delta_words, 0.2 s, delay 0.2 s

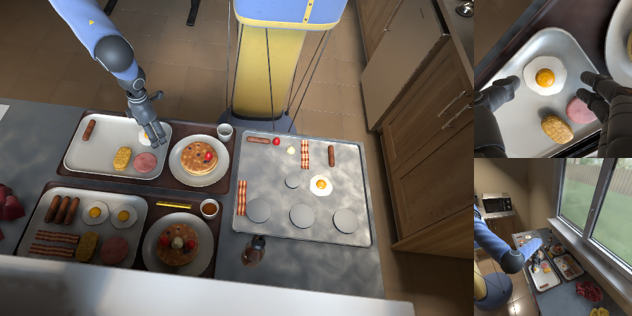R -249 889 614, 1 100 -1, 64 -2 -77, 93, tips 0 -64 176, 15 53 179, -15 51 178. Base. Camera 938, 6 86 51, 100 -7 0

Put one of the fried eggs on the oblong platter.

R right 1 up 14 tipaway 0 close 12t500511501i500497499m500500500 B500500500
